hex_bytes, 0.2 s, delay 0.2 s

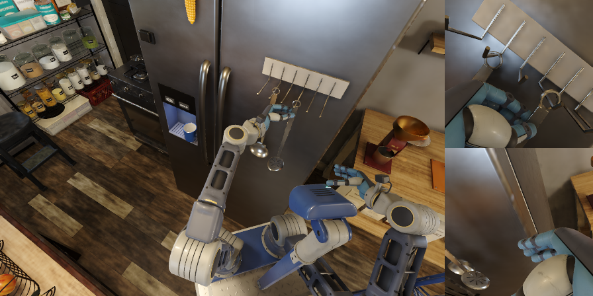R 374 569 359, -76 43 48, 62 28 73, 81, tips 13 -10 103, 18 89 104, 3 90 105, -11 90 102. L 241 469 527, 100 0 1, 1 3 -100, 0, tips 13 -36 103, 19 -47 105, 6 -45 105, -9 -36 47. Camera 1900, 3 78 63, 100 -4 0

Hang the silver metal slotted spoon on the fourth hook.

8008008008008008000008008008008008008008008008008008008007D17EE80F800800800FFF7EA804802800800800800800800800800800
